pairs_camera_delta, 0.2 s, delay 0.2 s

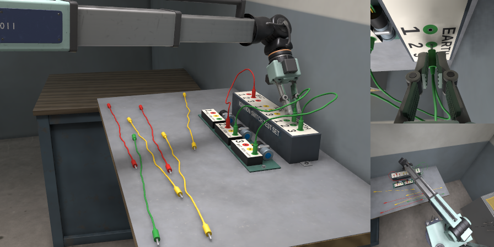R 282 -35 1122, 17 96 -21, 96 -11 24, 11. Base. Camera 478, 0 -94 -35

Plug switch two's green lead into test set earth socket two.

position x=+0 y=+24 z=+9 rotation rx=+0.1 ry=+0.0 rz=+0.1 grip=-10
